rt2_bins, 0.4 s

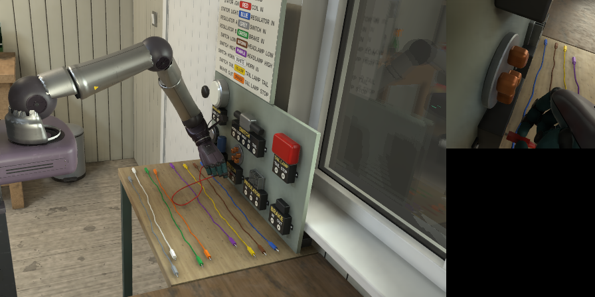R 663 11 47, 37 -5 -93, -15 -99 -1, 0, tips 15 36 106, 18 55 110, 7 45 63, -10 43 56, -22 42 51. Base. Camera -78 -1161 742, 49 78 -39, 86 -50 7

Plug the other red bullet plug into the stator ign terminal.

0 131 128 128 128 128 128 254 128 128 128 128 128 128 128 128 128 128 128 128 128 128 128 128 128 128
